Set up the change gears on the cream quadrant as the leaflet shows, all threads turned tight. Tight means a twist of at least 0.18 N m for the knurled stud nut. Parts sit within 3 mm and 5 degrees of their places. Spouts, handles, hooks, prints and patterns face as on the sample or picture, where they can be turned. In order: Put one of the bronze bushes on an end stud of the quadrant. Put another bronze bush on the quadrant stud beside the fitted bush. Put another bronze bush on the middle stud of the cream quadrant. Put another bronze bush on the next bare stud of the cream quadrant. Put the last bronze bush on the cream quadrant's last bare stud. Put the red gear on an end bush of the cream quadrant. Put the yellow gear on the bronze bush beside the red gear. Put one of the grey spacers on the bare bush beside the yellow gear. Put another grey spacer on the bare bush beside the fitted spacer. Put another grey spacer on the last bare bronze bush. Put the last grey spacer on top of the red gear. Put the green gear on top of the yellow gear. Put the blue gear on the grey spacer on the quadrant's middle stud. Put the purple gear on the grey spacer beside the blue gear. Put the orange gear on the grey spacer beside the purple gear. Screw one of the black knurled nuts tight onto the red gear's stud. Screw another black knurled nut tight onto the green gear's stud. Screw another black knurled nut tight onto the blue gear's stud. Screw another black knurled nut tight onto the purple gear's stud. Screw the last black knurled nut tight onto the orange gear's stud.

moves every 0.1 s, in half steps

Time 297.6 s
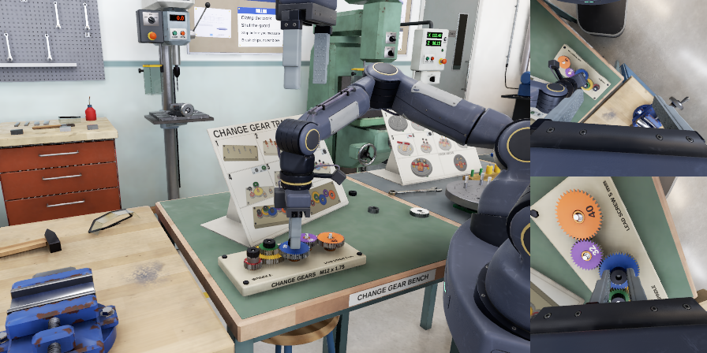C517 R517595451500600500494500400025e571514503 L516508401501600500458500409110e571462347

R502498501500614500500e501482490
R502498501500614500500
R502498501500610500500e499482487
R502498501500612500500
R502498501500614500500e500480485
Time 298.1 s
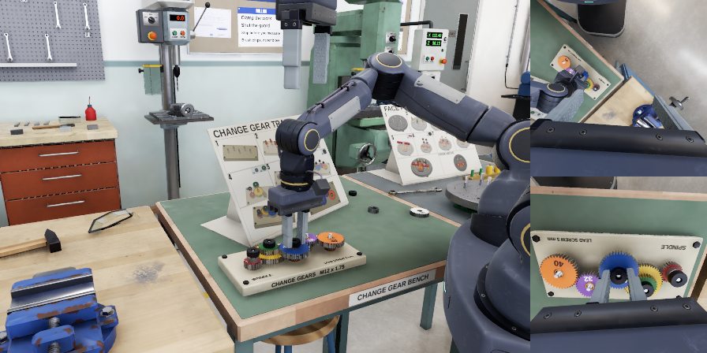C517 R517595451500600500411500453025e572509500 L516508401501600500458500409110e571462347

R502498501500612500500
R502498501500612500500e501480484
R502498501500610500510
R502498501502596501506
R502498501502574501509e499486487
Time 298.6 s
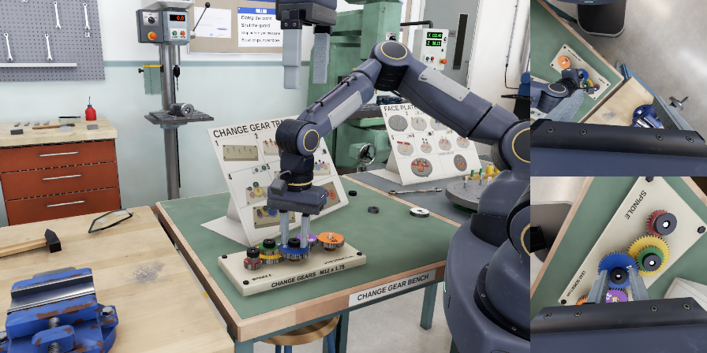C517 R517595451500600500410500543035e572502496 L516508401501600500458500409110e571463347

R502498501500542500500
R502498501500512500500
R502498501500474500500
R502498499500444500500
R502500499500418500500
